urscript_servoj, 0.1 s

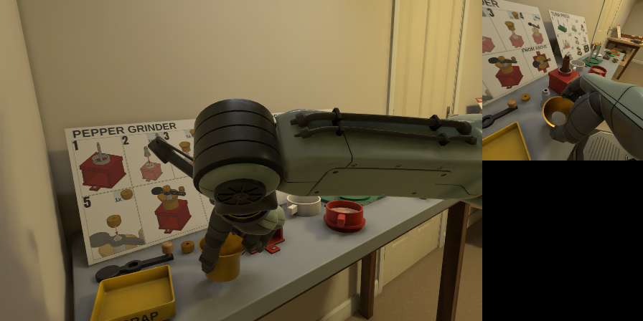R joints -67 -1 98 -46 -105 136, 387 277 923, 44 17 -88, 37 -93 1, 54, tips 20 18 148, 31 95 150, 8 88 149, -13 52 67. Torso joints 804. Camera 40 459 1152, 83 -53 -20, -55 -84 -5
servoj([-1.1769, -0.0152, 1.7061, -0.8029, -1.8242, 2.3714])
rq_move(135)
set_thumb([0.020, 0.018, 0.148])
set_index([0.031, 0.095, 0.150])
set_middle([0.008, 0.088, 0.149])
set_ring([-0.013, 0.052, 0.067])
set_torso([0.804])

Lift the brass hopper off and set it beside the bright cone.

servoj([-1.1745, -0.0104, 1.6936, -0.7998, -1.8251, 2.3662])
rq_move(168)
set_thumb([0.021, 0.035, 0.146])
set_index([0.030, 0.086, 0.149])
set_middle([0.008, 0.079, 0.147])
